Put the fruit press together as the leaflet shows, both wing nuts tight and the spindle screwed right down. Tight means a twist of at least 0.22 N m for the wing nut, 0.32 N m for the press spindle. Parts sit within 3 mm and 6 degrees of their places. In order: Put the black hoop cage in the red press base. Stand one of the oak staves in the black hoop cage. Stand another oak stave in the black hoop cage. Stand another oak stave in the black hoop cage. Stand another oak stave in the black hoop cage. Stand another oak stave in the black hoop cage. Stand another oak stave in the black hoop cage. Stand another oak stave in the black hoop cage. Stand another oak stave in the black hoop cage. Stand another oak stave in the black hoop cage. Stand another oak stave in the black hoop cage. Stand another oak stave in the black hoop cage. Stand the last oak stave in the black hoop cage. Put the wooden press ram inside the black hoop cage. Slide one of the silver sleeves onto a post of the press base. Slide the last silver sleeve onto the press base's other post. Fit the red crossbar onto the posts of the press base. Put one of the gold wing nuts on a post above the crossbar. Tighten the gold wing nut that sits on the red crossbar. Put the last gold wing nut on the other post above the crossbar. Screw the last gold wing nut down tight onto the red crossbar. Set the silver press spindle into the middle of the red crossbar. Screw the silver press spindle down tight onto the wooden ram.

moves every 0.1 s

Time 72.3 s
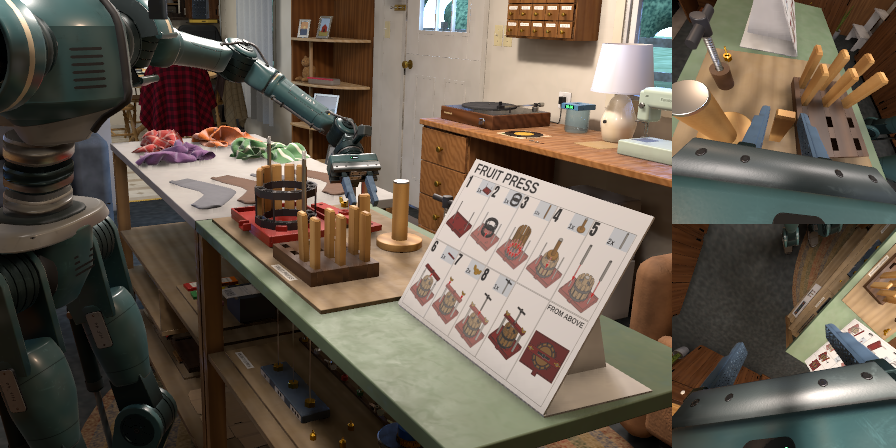C515 R451499489500600500525500597110e384459458 L518595639522558422404501473038e443524689

L500478500503504501500
L498476500506510502500
L497481500511518502500
L495489501515525501500
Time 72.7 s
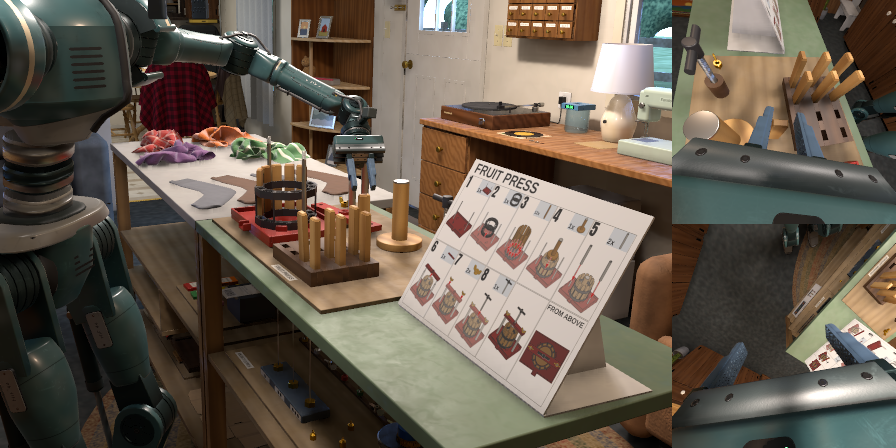C515 R451499489500600500525500597110e384459458 L517587639507567426400501492030e444520689

L495494503518529500500
L495495504518531499500
L496495504518531497500
L497495504518530495500
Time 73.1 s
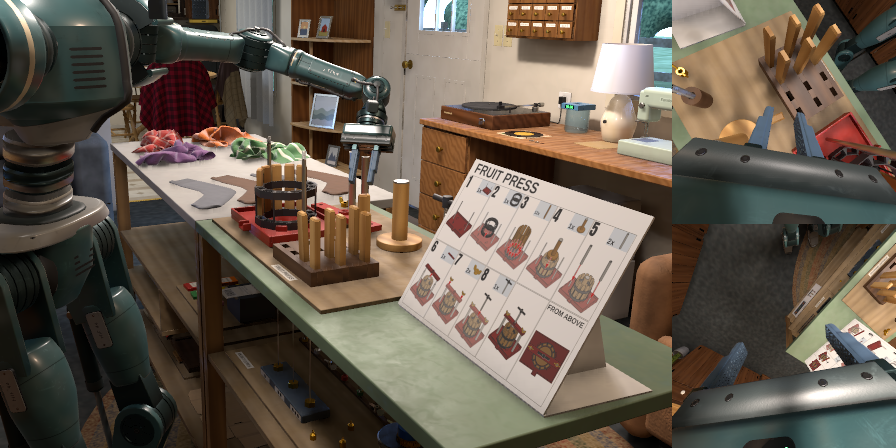C515 R451499489500600499525500597110e384459458 L515585641484582446405501530030e453518682

L499496503517530493500e514487487
L500497501516530491500
L502498498515530489500
L503501497514530488500
